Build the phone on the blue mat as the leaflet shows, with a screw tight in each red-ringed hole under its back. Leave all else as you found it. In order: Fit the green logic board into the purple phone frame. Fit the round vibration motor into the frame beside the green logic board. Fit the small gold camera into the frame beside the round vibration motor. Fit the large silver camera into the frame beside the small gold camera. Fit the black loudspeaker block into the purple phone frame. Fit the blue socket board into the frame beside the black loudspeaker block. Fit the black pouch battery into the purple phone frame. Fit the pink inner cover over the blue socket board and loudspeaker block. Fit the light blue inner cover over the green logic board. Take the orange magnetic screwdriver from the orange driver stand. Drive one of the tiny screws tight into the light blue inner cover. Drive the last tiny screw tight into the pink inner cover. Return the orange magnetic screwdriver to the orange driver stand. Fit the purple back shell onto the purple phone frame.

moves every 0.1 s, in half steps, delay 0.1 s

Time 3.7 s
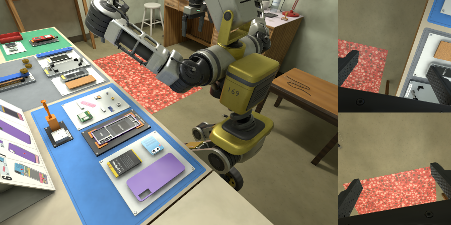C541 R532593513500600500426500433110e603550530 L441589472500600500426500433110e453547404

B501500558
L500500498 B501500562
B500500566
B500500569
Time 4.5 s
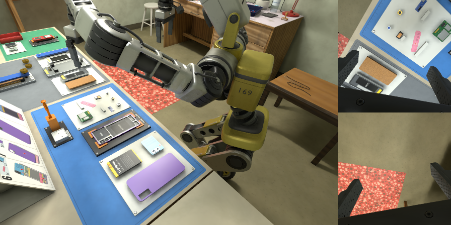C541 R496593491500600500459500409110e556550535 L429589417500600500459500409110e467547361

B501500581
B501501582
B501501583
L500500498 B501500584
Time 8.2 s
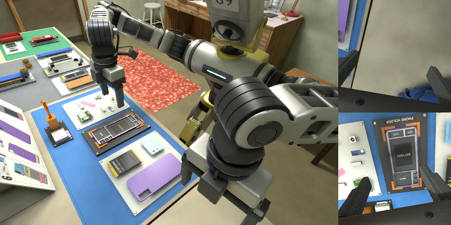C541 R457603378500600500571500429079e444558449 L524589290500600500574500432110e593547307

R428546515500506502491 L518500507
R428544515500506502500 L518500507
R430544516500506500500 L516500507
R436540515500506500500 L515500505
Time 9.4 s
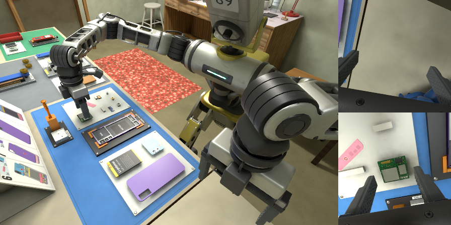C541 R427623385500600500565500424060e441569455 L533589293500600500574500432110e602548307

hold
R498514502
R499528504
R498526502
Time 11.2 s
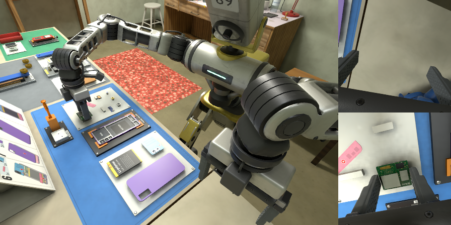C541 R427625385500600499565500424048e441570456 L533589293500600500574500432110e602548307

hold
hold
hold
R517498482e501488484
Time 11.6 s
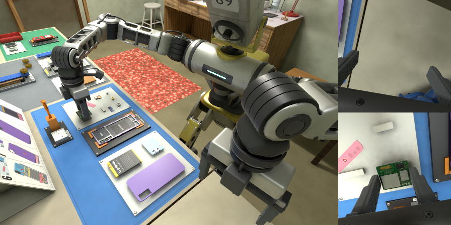C541 R427624385500600499565500424048e441570456 L533589293500600500574500432110e602548307

R537494462
R556494444
R566498433
R562502434
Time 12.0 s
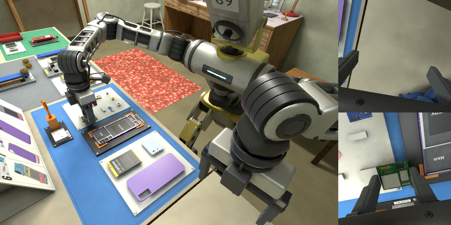C541 R436623376499600500565500424048e441567450 L533589293500600500574500432110e602548307

R554506444500500498500
R539510459e506492458
R525512474
R514510487
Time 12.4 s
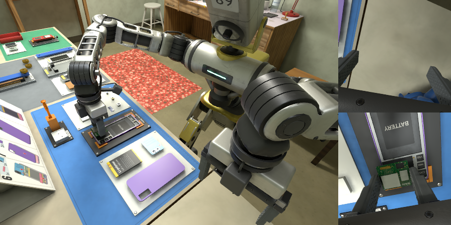C541 R446625365500600500565500424048e442566438 L533589293500600500574500432110e602548307

R504510497
hold
hold
R500500500
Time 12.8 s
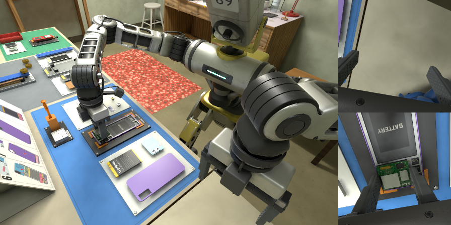C541 R447626364500600500565500424048e442566436 L533589293500600500574500432110e602548307

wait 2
R500502500
hold
R500504500
R500504500502500500510
R500502500502500500507
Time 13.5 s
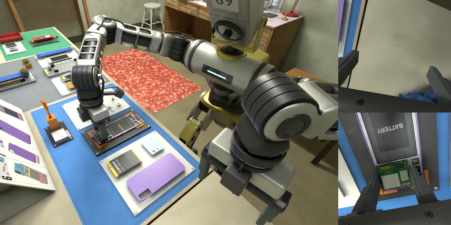C541 R447627364500600500565500424052e442566436 L533589293500600500574500432110e602548307

hold
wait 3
R500498500
R500494500500500500460
R500496500498500500460
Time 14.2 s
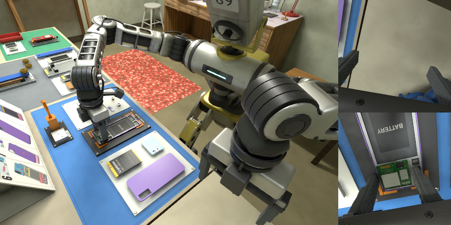C541 R447627364500600500565500424052e442566435 L533589293500600500574500432110e602548307

R500498500498500500463
hold
hold
hold
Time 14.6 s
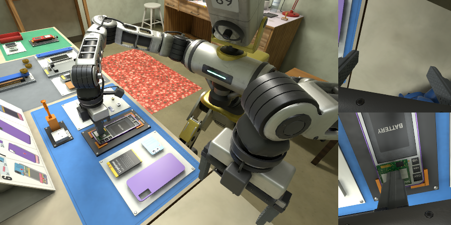C541 R447626364500600500565500424000e442566436 L533589293500600500574500432110e602548307

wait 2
R500502500
R500506500
R500508500
R500514500
R500522500
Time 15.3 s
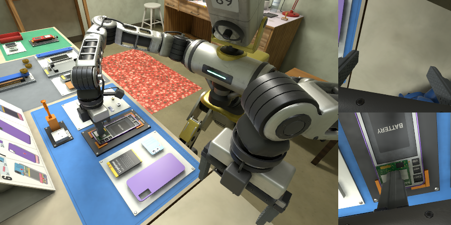C541 R447627364500600500565500424000e442566436 L533589293500600500574500432110e602548307

R500530502502500500500
R500536502
R500536502
hold
hold
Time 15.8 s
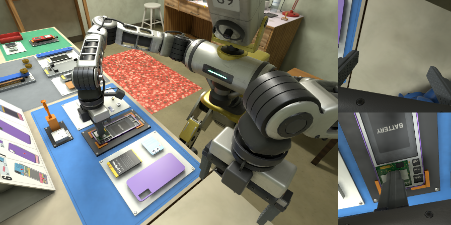C541 R447628364499600499565500424000e442567436 L533589293500600500574500432110e602548307

R500516502
R500498502
R500486510
R498476521500500500510
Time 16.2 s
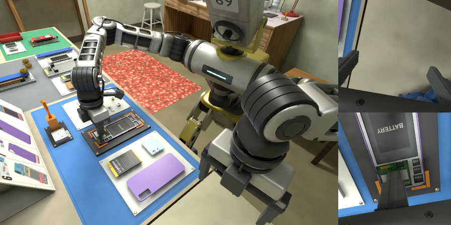C541 R447627364500600501565500424000e442567436 L533589293500600500574500432110e602548307

R495478534498500500507
R492486549
R490492569
R487496584502500500503e501506584
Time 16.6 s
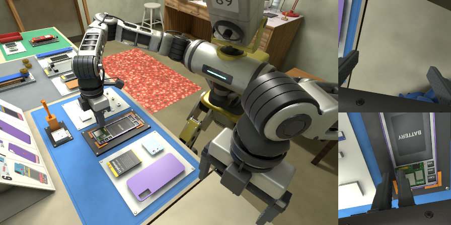C541 R446623373500600500565500424010e442566444 L533589293500600500574500432110e602548307

R486498591e506510589
R486500593500500500508e513516591 L500500500
R486500593e517526592
R486498593502500500504
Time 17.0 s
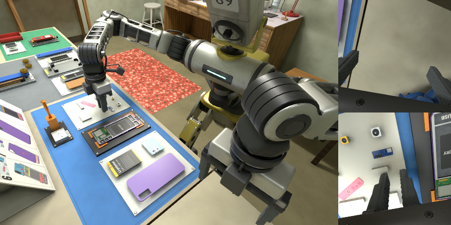C541 R443623394500600499565500424018e443569463 L533589293500600500574500432110e602548307

R486498593
R485496589
R488496580
R489498568
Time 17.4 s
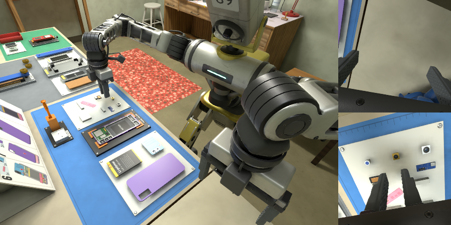C541 R440622414500600500565500424022e449577483 L533589293500600500574500432110e602548307

R492498549
R494500532
R497504515
R499506504
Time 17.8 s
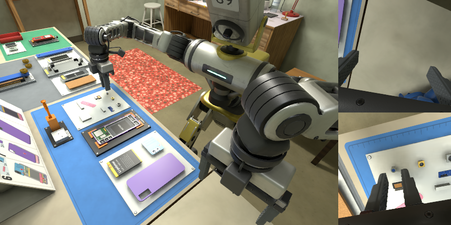C541 R438622423500600500565500424022e455582492 L533589293500600500574500432110e602548307

R500506500
hold
hold
hold
R500514500
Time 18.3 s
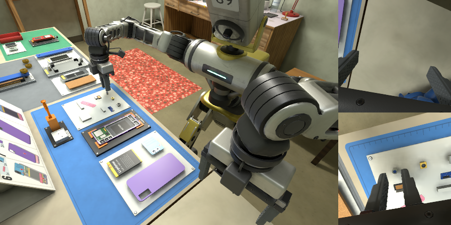C541 R438623424500600500565500424022e455583492 L533589293500600500574500432110e602548307

R500528500
R500526500
R500514500
R500506500
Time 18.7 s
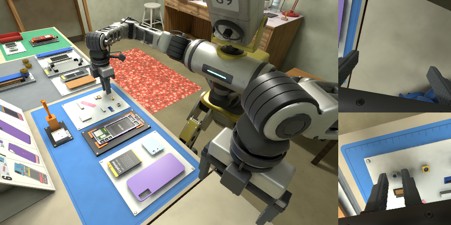C541 R438627424500600500565500424022e455583493 L533589293500600500574500432110e602548307

hold
hold
R500500500500500500486
hold
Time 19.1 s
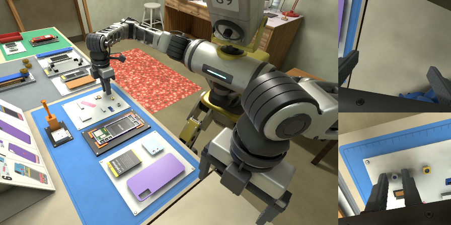C541 R438628424500600500565500424022e455584493 L533589293500600500574500432110e602548307

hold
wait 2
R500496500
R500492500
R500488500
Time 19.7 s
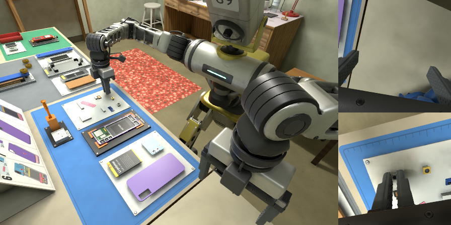C541 R438628424500600500565500424009e455584493 L533589293500600500574500432110e602548307

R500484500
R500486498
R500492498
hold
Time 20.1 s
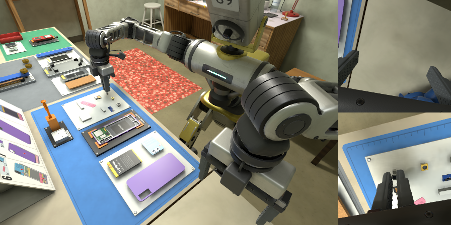C541 R438625423500600500565500424009e455583492 L533589293500600500574500432110e602548307

hold
hold
R506496480
R514494456
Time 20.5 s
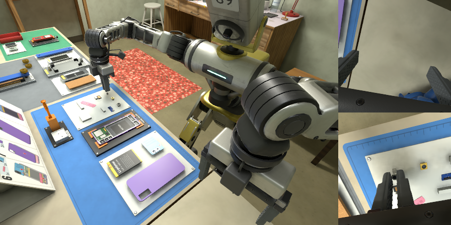C541 R438624423500600500564500424009e455583492 L533589293500600500574500432110e602548307

R519496433
R522498420e464462436
R523500414e467458427
R523500414e472460422
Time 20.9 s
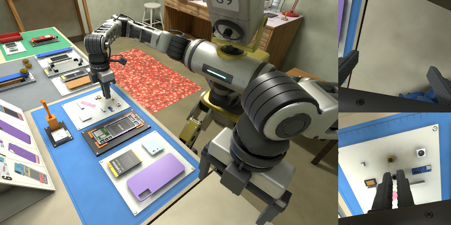C541 R443623408500600501565501424009e448576481 L533589293500600500574500432110e602547307

R525500413e477464417
R525500411e482466414
R525500411
R525500413
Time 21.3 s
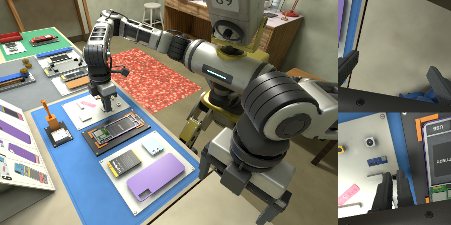C541 R448623390500600501565501424009e443568462 L533589293500600500574500432110e602548307

R525502413
R524502416
R521504424
R518508437
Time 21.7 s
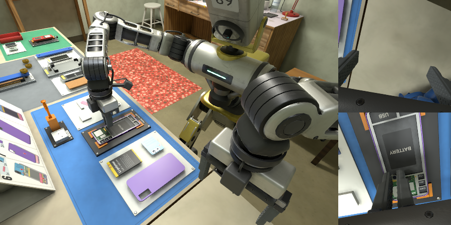C541 R453624371500600501565501424009e442565442 L533589293500600500574500432110e602548307

R513508454
R508508470
R503508485498500500500
R501508496
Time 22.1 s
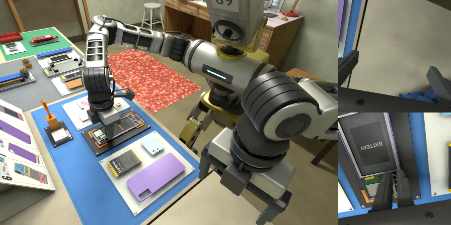C541 R456626360500600501565500424009e444565431 L533589293500600500574500432110e602548307

R500506500
hold
hold
hold
R498502502
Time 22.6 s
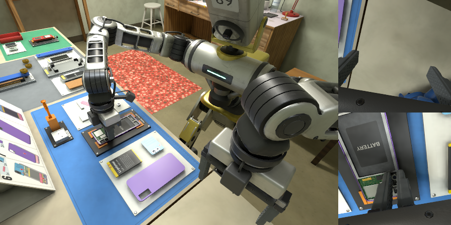C541 R456627360500600500565500424009e444565430 L533589293500600500574500432110e602548307

hold
R500502502
R500502500500500500507
R500502500
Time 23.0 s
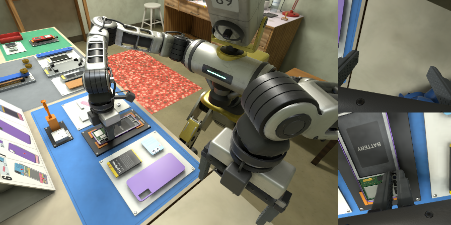C541 R456627360500600500565500424009e444565431 L533589293500600500574500432110e602548307

hold
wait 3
R500496500
R500494500500500500484
R498496502
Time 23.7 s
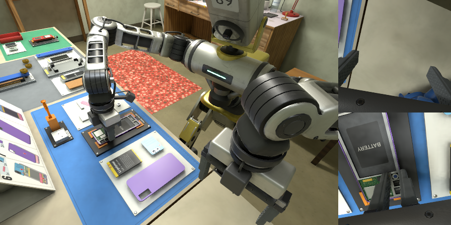C541 R456627360500600500565500424016e444566431 L533589293500600500574500432110e602548307

R495500503
R496504503
R498510502e500496502
R500514500
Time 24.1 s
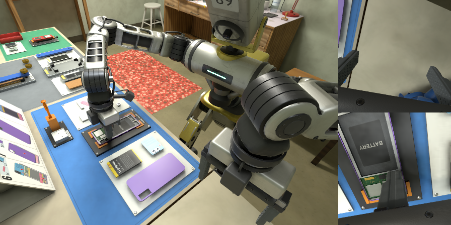C541 R456627360500600500564500424000e443566431 L533589293500600500574500432110e602548307

R502516500
R502524500
R502528500
R500530500
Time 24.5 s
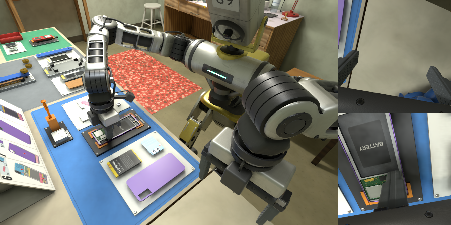C541 R456628361499600499564500424000e443565431 L533589293500600500574500432110e602548307

hold
hold
R502514500
R500498502
R500486508
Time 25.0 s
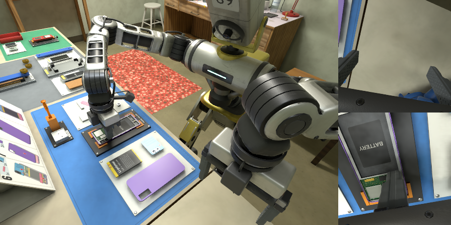C541 R456628361500600500564500424000e444565431 L533589293500600500574500432110e602548307

R498476519498500500510
R495478536498500500508
R490486553
R487492574502500500505
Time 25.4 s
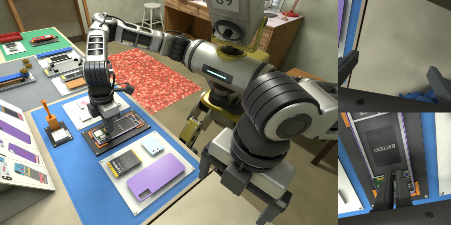C541 R455624367500600500564500424006e443564436 L533589293500600500574500432110e602548307

R484496593502500500510
R482500602
R482500602500500500506e509522606
R482498600e517524605
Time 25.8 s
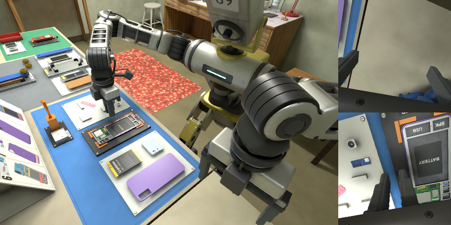C541 R451623387500600500564500424022e442567456 L533589293500600500574500432110e602548307

R483496597e524530597
R485496587e525534585
R489496574e526532568
R491498555
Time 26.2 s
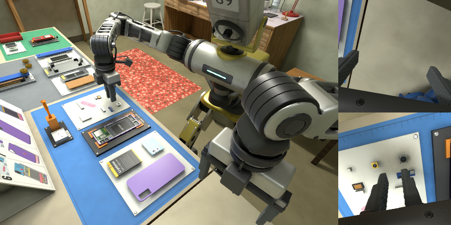C541 R448622407500600499564500424022e447574477 L533589293500600500574500432110e602548307

R493500534
R495504517
R499506504
R500506500
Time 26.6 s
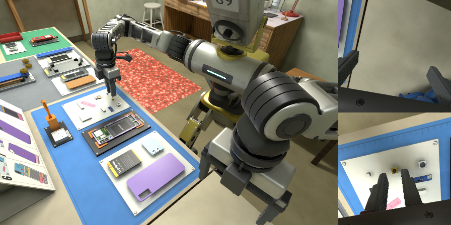C541 R446622414500600500564500424022e451578485 L533589293500600500574500432110e602548307

hold
R500500500
hold
R500502500
R500514500
R500526500
